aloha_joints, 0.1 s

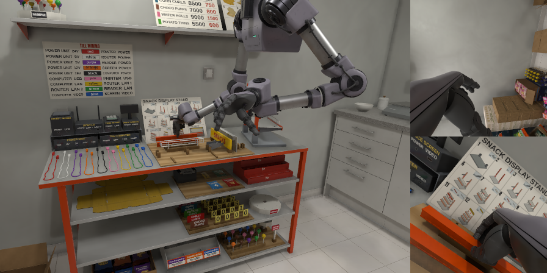R joints -3 10 63 -40 -57 98, 376 -474 67, 3 -12 -99, 25 -96 12, 13, tips 15 34 124, 22 62 125, 5 62 125, -12 42 57, -28 40 51. L joints -48 11 128 -70 -54 31, 235 436 354, 5 86 -51, -98 -6 -21, 96, tips 15 12 123, 26 -105 124, 5 -106 125, -16 -106 122, -40 -102 103. Torso joints 716. Base. Camera 432 1155 555, -14 -95 -29, -99 14 2
[-0.835, 0.193, 2.232, -1.216, -0.950, 0.543, 1.00, 0.015, 0.012, 0.123, 0.026, -0.105, 0.124, 0.005, -0.106, 0.125, -0.016, -0.106, 0.122, -0.040, -0.102, 0.103, -0.045, 0.179, 1.106, -0.694, -0.987, 1.717, 0.14, 0.015, 0.034, 0.124, 0.022, 0.062, 0.125, 0.005, 0.062, 0.125, -0.012, 0.042, 0.057, -0.028, 0.040, 0.051, 0.716, 0.000, 0.000, 0.000]

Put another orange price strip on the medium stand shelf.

[-0.835, 0.191, 2.231, -1.219, -0.948, 0.544, 1.00, 0.015, 0.012, 0.123, 0.026, -0.105, 0.124, 0.005, -0.106, 0.125, -0.016, -0.106, 0.122, -0.040, -0.102, 0.103, -0.085, 0.219, 1.258, -0.589, -1.050, 1.616, 0.00, 0.016, 0.040, 0.122, 0.022, 0.059, 0.124, 0.005, 0.059, 0.124, -0.012, 0.042, 0.056, -0.027, 0.040, 0.051, 0.717, 0.000, 0.000, 0.000]
